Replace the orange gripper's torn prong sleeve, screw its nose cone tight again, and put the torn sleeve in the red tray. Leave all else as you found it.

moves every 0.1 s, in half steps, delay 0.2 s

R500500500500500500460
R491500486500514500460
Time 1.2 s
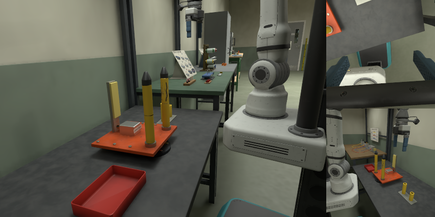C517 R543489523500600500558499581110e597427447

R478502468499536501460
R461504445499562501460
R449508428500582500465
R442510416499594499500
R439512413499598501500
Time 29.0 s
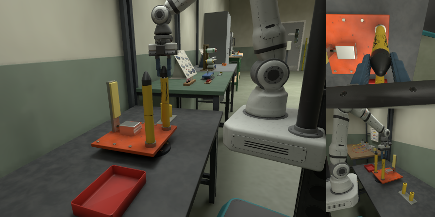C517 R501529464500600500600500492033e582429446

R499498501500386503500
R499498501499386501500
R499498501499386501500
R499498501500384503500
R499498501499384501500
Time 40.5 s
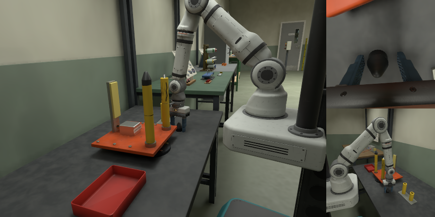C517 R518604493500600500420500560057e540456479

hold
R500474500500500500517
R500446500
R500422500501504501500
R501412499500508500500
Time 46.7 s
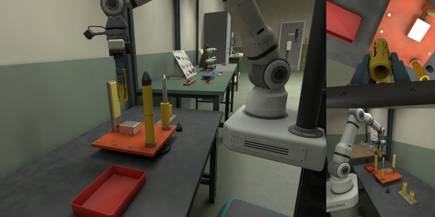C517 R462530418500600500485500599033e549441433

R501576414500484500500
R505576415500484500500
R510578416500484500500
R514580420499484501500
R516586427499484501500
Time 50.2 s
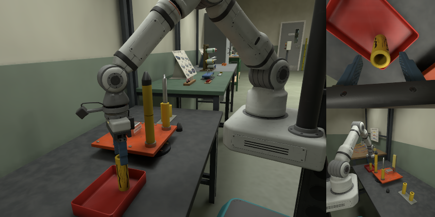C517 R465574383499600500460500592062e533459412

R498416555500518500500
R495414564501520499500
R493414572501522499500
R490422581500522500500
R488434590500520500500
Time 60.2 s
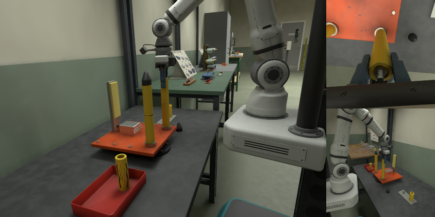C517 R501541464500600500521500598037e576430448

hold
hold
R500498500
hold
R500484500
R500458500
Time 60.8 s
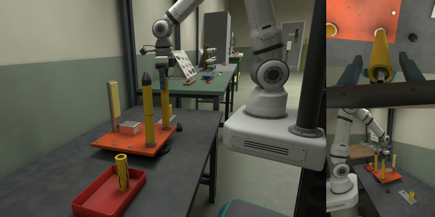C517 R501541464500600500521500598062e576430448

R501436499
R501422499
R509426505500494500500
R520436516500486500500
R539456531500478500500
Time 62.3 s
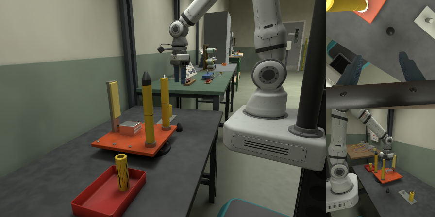C517 R520546486500600500462501592062e582429453

R495606523501462501500
R492606520501462501500
R492604517500462500500
R493594513500466500500
R496576510501472501500
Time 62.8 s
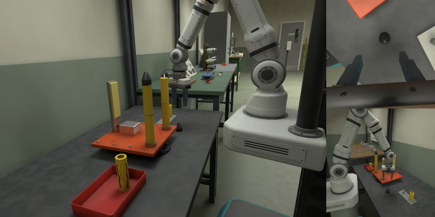C517 R519574492500600500432500573062e560439467

R499548504501482501500
R500520500
R500504500500498500500
hold
hold
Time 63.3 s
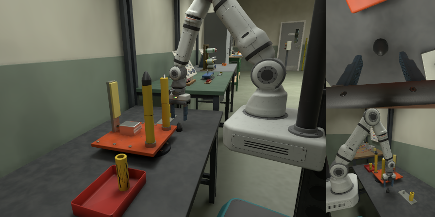C517 R518588493500600500420500560062e551445473

R500520500
R500544500
R499560501
R501560501
R501548501
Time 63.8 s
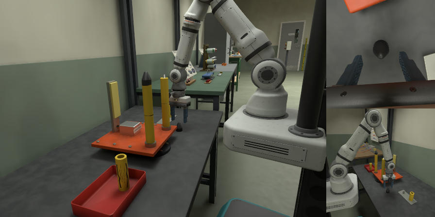C517 R518594493500600499420500560062e546450476

R500532500
R500516500
R501504499
hold
hold
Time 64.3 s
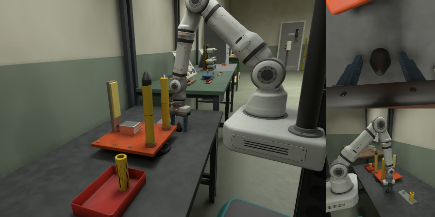C517 R518604494500600499420500560062e541456479

R500500500500500500460
R500500500500500500460
R500500500500500500460
R500500500500500500460
R500500500500500500460
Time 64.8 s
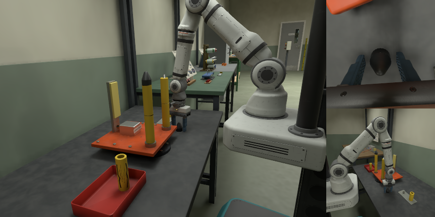C517 R518603493500600500420500560044e541455479

R500500500500500500465
hold
hold
R500494500
R500472500500494500500
R500448500500486500500
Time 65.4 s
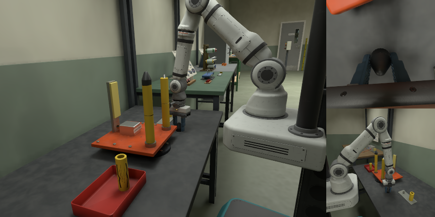C517 R518603493500600499420500560033e541455479

R501428499501474501500
R500422497500466500500
R500420497500462500500
R499420499500460500500
R497420497500460500500
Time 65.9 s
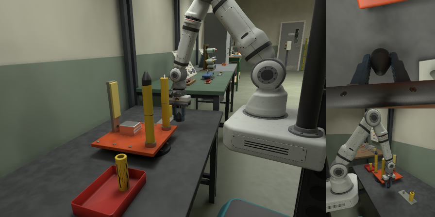C517 R518586493500600500408500539033e553443471

R496420496500460500500
R496420496500460500500
R494418497500460500500
R494420495500460500500
R494422492499460499500
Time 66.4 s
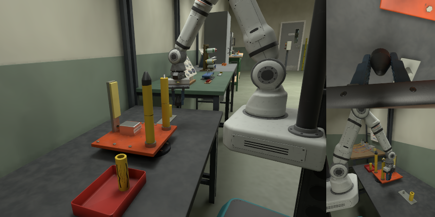C517 R517564492499600500400499503033e568434461

R493422490499460499500
R491422489500460500500
R490422485500460500500
R488422481500460500500
R486424476500460500500
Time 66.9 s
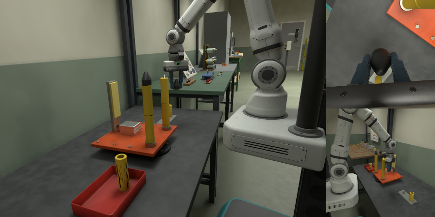C517 R515544490500600500406500467033e581429453

R485426472500460500500
R482430470500460500500
R477434463500460500500
R473444453499460499500
R470456445499460499500
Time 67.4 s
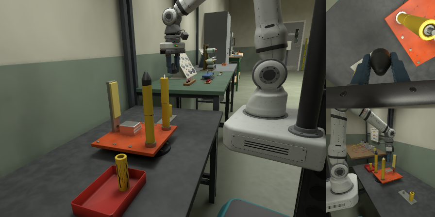C517 R511524482500600501424500435033e588428447

R467478439499460501500
R466498436499462501500
R471520446500466500500
R477530460500470500500
R488524478499482501500
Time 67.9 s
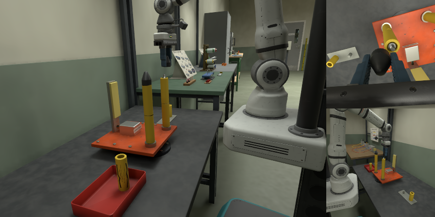C517 R502521466500600501454501411033e586428446

hold
hold
hold
R500510500
R500520500
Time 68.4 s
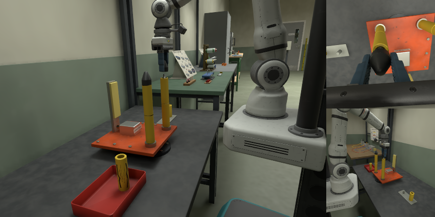C517 R501523464499600500459500409033e585428446

R500522500
R500518500
R500514500
R500514500500508500500
R500510500499546499500
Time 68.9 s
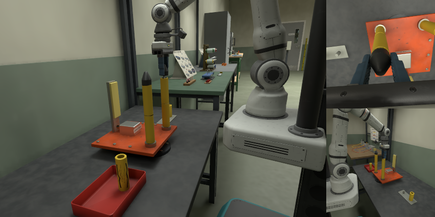C517 R501528464500600500459500409033e583428446

R500506500499588499500
R501506499499610499500
R501506499500616500500
R501506499499616499500
R501506499499616499500
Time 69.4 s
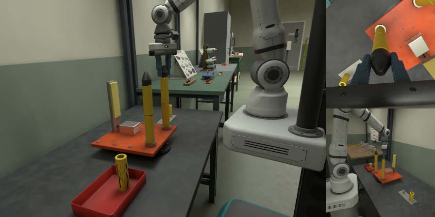C517 R501529464500600501408500460033e582429446

R501506499499616499500
R501506499499616499500
R501506499499616499500
R500506497499616499500
R499506499499616499500
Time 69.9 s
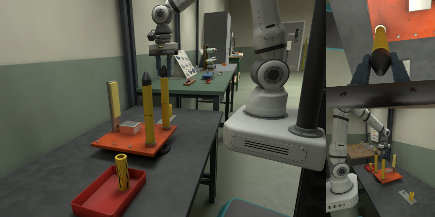C517 R501529464500600500419500559033e582429446

R499506499499616499500
R499506499499618499500
R499506499499618499500
R499506499499616499500
R499506499497616500500
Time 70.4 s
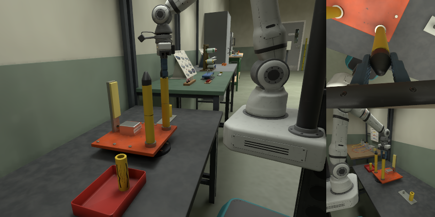C517 R501529464500600501511499599033e582429446

R499506499499616501500
R499506499499616499500
R499506501497616500500
R499506501499616501500
R499506501500616500500
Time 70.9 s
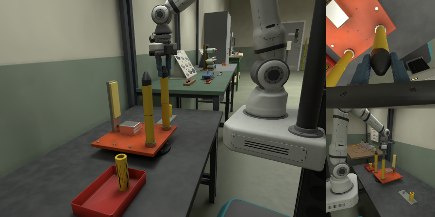C517 R501529464500600500592500540033e582429446

R499506501500616500500
R499506501500616500500
R499506501500616500500
R499506501500616500500
R501506501500616500500
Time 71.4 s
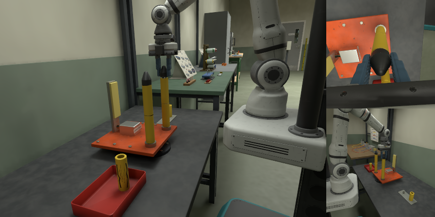C517 R501529464500600500581500441032e582429446

R501506501500618500500
R501504501500610500500
R501504501500570500500
hold
R500504500500506500500
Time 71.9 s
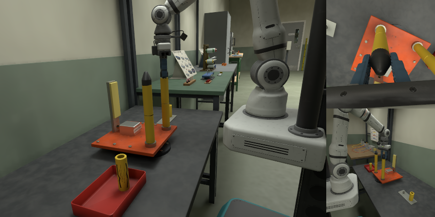C517 R501529464500600500502500400032e582429446

hold
hold
R500504500500500500512
hold
hold
hold
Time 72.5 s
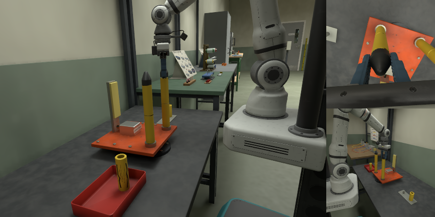C517 R501529464500600500500500400033e582429446

R503500500500492500500
R503500500500454500500
R500500500500412500500
R500500500500390500500
R500498500500386500500
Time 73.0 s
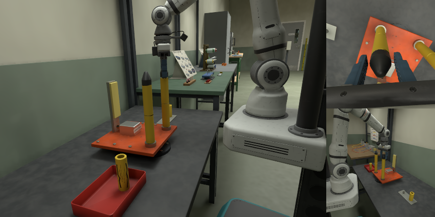C517 R501530464500600500522500402044e582429446

R500498500500384500500
R500500500500384500500
R500500500500386500500
R500500500500386500500
R500498500500386500500
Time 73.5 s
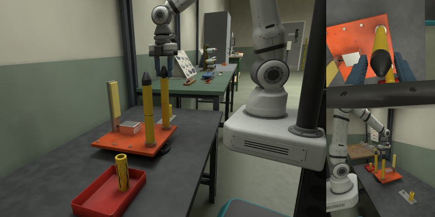C517 R501529464500600500595500470044e582429446

R500500500500386500500
R500500500500384500500
R500500500500384500500
R500498500500386500500
R500498500500386500500
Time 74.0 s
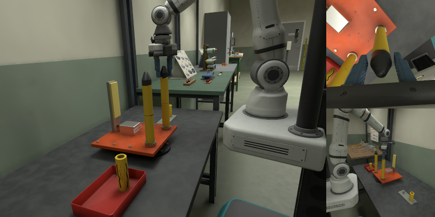C517 R501529464500600500574500567044e582429446

R500500500500386500500
R500500500500386500500
R500500500500384500500
R500498500500384500500
R500498500500386500500
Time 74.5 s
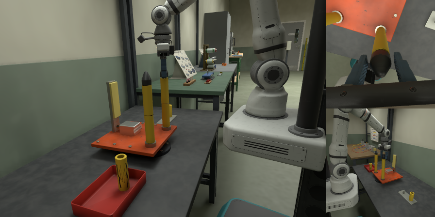C517 R501529464500600500469500595044e582429446

R500500500500386500500
R500500500499386501500
R500500500499386501500
R501498501501384501500
R503500500501384501500
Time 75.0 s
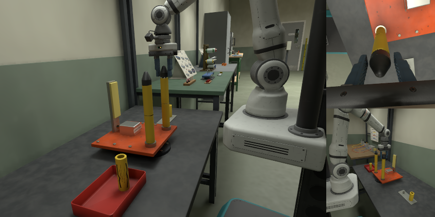C517 R501529464500600499405500531044e582429446

R501500499500386500500
R500500500500386500500
R500498500500386500500
R500498500499392501500
R500498500499432501500
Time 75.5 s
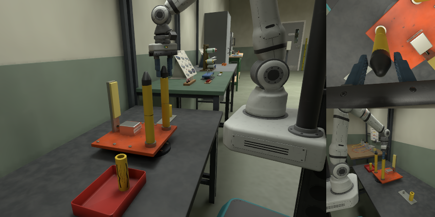C517 R501529464500600500426500433044e582429446

R500500500500474500500
hold
hold
R500500500500500500460
R500500500500500500460
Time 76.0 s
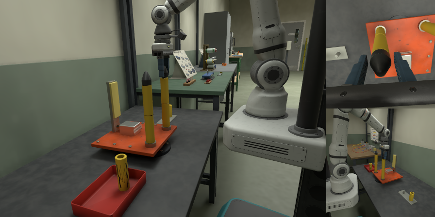C517 R501529464500600500459500409044e582429446

R500500500500500500460
R500500500500502500463
hold
hold
R500500500500506500500
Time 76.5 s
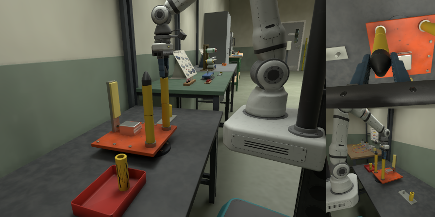C517 R501529464500600500458500409033e582429446

R500500500500546500500
R500500500500588500500
R500500500500610500500
R500500500500614500500
R500500500500616500500
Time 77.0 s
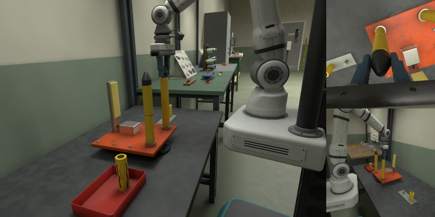C517 R501529464500600500425500434033e582429446

R500500500500616500500
R500500500500614500500
R500500500500614500500
R500500500499614499500
R500500500499616499500
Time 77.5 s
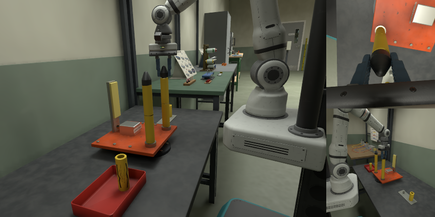C517 R501529464500600500405500532033e582429446

R500500500499616499500
R500500500499614499500
R500500500499614499500
R500500500499616499500
R500500500499616499500
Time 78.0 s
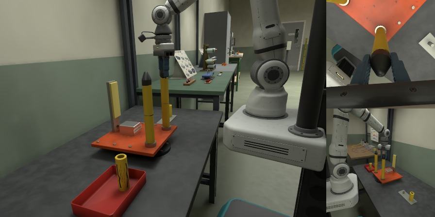C517 R501529464500600500480499598033e582429446

R500500500499614499500
R500500500499614499500
R500500500497616500500
R500500500497616500500
R500500500499614499500
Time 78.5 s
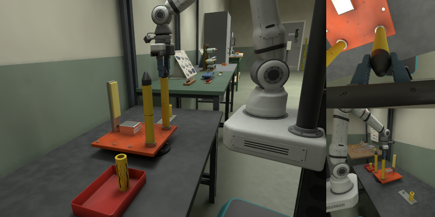C517 R501529464500600501575499566033e582429446

R500500500500614500500
R500500500500616500500
R500500500500616500500
R500500500500614500500
R500500500500614500500
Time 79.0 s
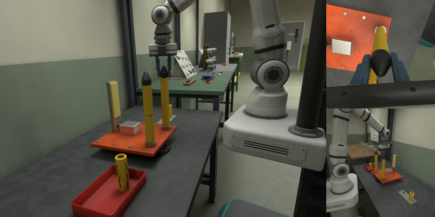C517 R501529464500600500595500468033e582429446

R500500500500616500500
R500500500500616500500
R500500500500606500500
R500500500500568500500
hold
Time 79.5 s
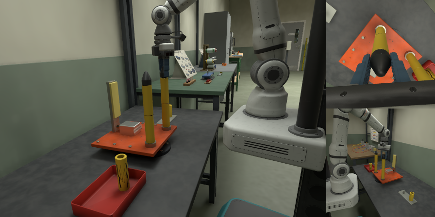C517 R501529464500600500520500402033e582429446

R500500500500504500500
hold
R500500500500500500511
hold
hold
hold
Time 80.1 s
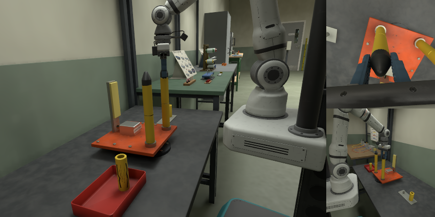C517 R501529464500600500500500400034e582429446

R500500500500492500500
R500500500500454500500
R500498500500412500500
R500498500500390500500
R500500500500386500500
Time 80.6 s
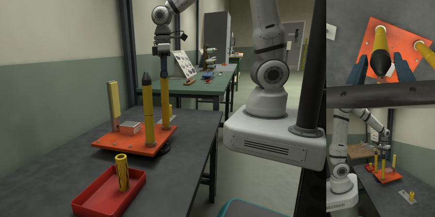C517 R501529464500600500522500402044e582429446

R500500500500386500500
R500500500499386501500
R500500500499384501500
R500500500500384500500
R500500500500386500500
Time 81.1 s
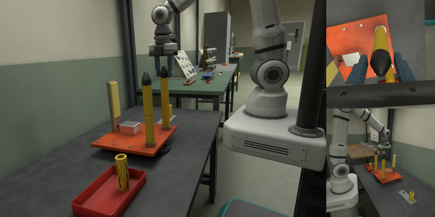C517 R501529464500600500595500469044e582429446

R500500500500386500500
R500500500500386500500
R500498500501384501500
R500498500501384501500
R503500500500386500500
